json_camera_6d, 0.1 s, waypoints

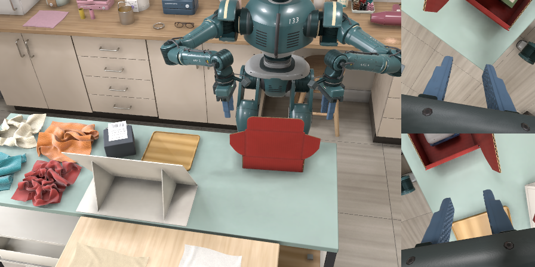R 106 -84 1651, 15 82 56, -30 57 -76, 40. L 462 -76 1633, 1 84 54, -18 -53 83, 41. Base. Camera 1273, -6 -75 -66
{"right": {"position": [0.106, -0.084, 1.651], "rotation": [0.943, 0.049, -0.329, -0.296, 0.574, -0.763], "gripper": 0.040}, "left": {"position": [0.462, -0.076, 1.633], "rotation": [-0.983, 0.104, -0.151, -0.183, -0.530, 0.828], "gripper": 0.041}, "base": [0.000, 0.000, 0.000]}

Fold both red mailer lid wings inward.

{"right": {"position": [0.110, -0.062, 1.630], "rotation": [0.947, -0.065, -0.315, -0.210, 0.618, -0.757], "gripper": 0.040}, "left": {"position": [0.452, -0.071, 1.614], "rotation": [-0.998, 0.017, -0.068, -0.065, -0.562, 0.825], "gripper": 0.041}, "base": [0.000, 0.000, 0.000]}
